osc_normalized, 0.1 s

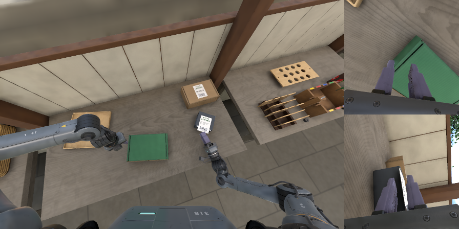R 370 -205 75, 92 39 1, -1 -1 100, 22. L 300 290 153, 0 0 -100, 56 -83 0, 30. Base. Head 0 69. Camera 216 0 840, 36 0 -93, 0 -100 0

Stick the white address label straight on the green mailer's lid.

[0.032, -0.015, -0.004, 0.000, 0.000, 0.000, 0.59, 0.000, 0.000, 0.000, 0.000, 0.000, 0.000, 0.37, 0.000, 0.000, 0.000, 0.000, 0.000]
